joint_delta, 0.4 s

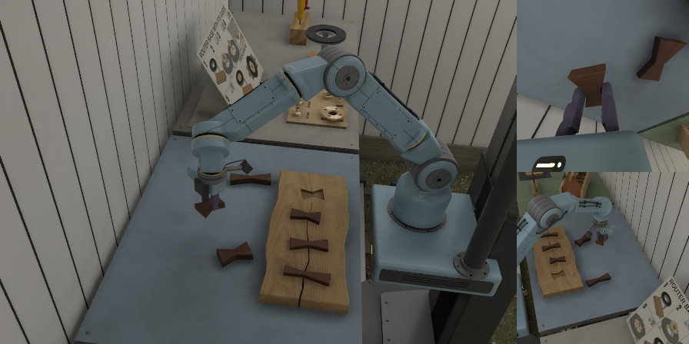R joints -12 40 16 81 -31 71 -40, 606 214 92, 1 1 -100, -76 64 0, 26. Torso joints 459. Camera 388 1124 970, 9 -76 -64, -99 -14 3

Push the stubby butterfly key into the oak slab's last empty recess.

R517379476724574370670474
